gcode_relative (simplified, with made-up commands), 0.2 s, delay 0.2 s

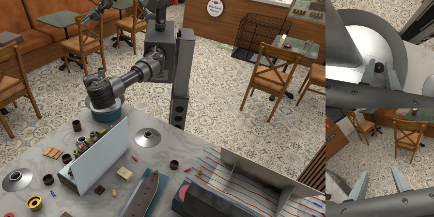R 574 -196 470, 79 20 -58, 25 -97 0, 50. L 330 231 135, -24 -51 -82, -91 41 1, 21. Base. Camera 36 1354 1036, -2 -77 -64, -100 -2 5

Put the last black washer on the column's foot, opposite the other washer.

T2 G91 G1 X0.0 Y0.0 Z0.0 A0.0 B0.0 C0.0 S16.4
